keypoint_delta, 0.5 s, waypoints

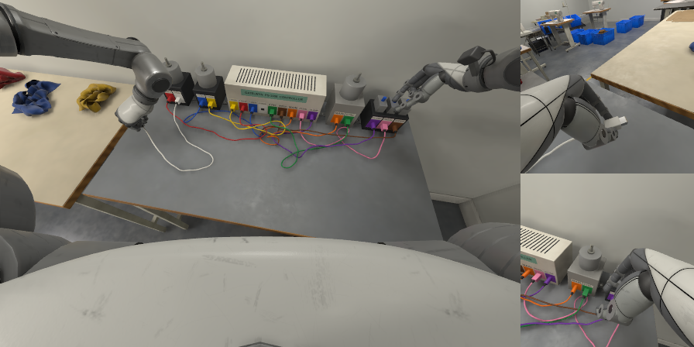R 393 342 410, -33 94 9, 26 0 96, 13, tips 15 30 134, 17 71 135, 7 47 80, -11 43 71. L -443 476 461, -30 91 30, 71 0 71, 5, tips 16 -35 134, 17 -64 135, 7 -49 67, -11 -47 60. Base. Head 0 62. Camera 1389, 0 88 47, 100 0 0

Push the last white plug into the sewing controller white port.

R500500500501500504499500496t500499499i500500501m500500500r500499500 L612489497540500512537500535t504477492i504523490m500500500r500500500 B500500500
